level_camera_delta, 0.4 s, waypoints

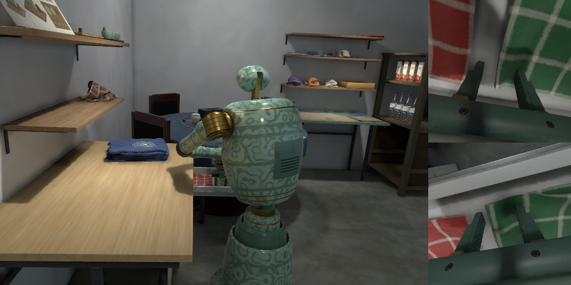R 71 763 2014, -2 100 0, 100 2 4, 46. L 76 764 1814, 1 100 1, 100 -1 5, 46. Base. Camera 1397, 1 26 97, 100 -5 0

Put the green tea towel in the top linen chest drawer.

R501501500500500500495 L501502500500500501496 B500500500
